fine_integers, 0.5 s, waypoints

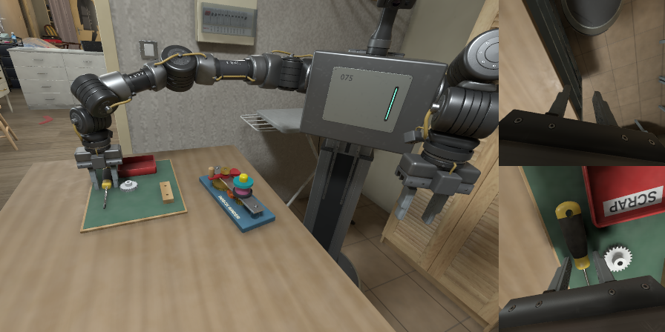R 553 -649 25, 0 0 -100, -73 68 0, 40. L 472 145 172, 0 0 -100, -26 96 0, 42. Base. Camera 970 -20 462, -82 -33 -47, -41 91 8
55267,-64927,2483,-12560,28791,32,3982,47156,14462,17221,4190,-31108,-30,4187,0,0,0

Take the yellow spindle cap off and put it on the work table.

55260,-64906,2385,-12559,28784,26,0,47182,14448,17202,4189,-31103,-35,4187,0,0,0
